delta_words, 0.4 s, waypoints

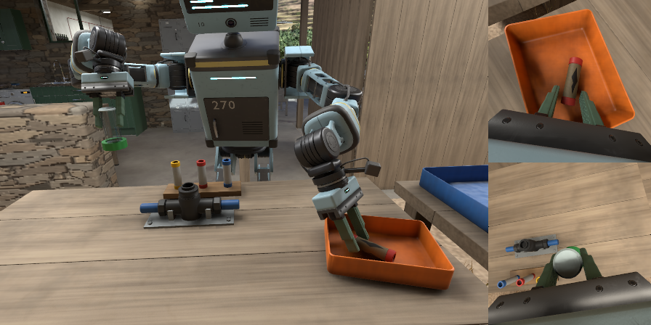R -341 138 657, 5 88 -47, -100 1 -9, 39. L 223 357 456, 38 86 -34, -69 1 -72, 39. Camera 380, -1 36 93, 100 3 0

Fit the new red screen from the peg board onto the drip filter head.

R right 0 ccw 1 close 10 L up 23
